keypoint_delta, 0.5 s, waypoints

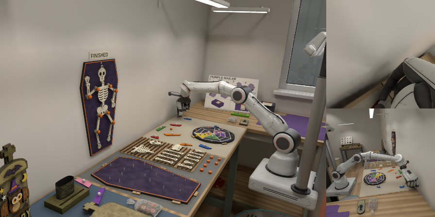R 155 640 2000, 0 100 0, -3 0 100, 0, tips 24 52 154, 26 81 155, 9 62 94, -14 58 84, -30 58 76. Base. Camera 641, 1 28 96, 100 -5 0

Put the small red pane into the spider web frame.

R501488500500499499500499499t500504499i500497499m500502495r499503496l500501497 B500500500
